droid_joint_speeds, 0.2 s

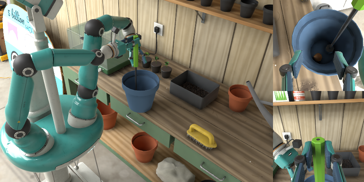R joints -70 31 93 121 23 49, 218 390 1337, -1 100 0, 100 1 0, 23. L joints 103 -14 106 40 94 51, 158 488 1141, 66 -23 -72, -33 -95 0, 60. Torso joints 537. Camera 1077 -462 1938, -56 57 -60, 71 70 0

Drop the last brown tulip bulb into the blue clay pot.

[0.00, 0.01, -0.01, 0.00, 0.00, 0.00, 0.87, 0.54, -0.03, 0.10, 0.24, -0.09, 0.07, 0.34, 0.000]
